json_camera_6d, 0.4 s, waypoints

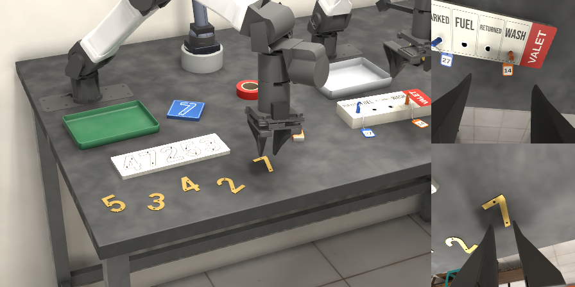R 97 11 1345, 2 95 32, 98 -8 18, 25. L 396 -152 1469, 4 87 49, 94 -20 27, 75. Camera 1599, 1 -85 -52
{"right": {"position": [0.097, 0.011, 1.345], "rotation": [-0.194, -0.308, 0.931, 0.981, -0.080, 0.178], "gripper": 0.025}, "left": {"position": [0.396, -0.152, 1.469], "rotation": [-0.330, -0.448, 0.831, 0.943, -0.195, 0.269], "gripper": 0.075}}

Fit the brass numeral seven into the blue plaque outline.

{"right": {"position": [0.097, 0.014, 1.345], "rotation": [-0.186, -0.300, 0.935, 0.982, -0.076, 0.171], "gripper": 0.025}, "left": {"position": [0.396, -0.152, 1.469], "rotation": [-0.330, -0.448, 0.831, 0.943, -0.195, 0.269], "gripper": 0.075}}
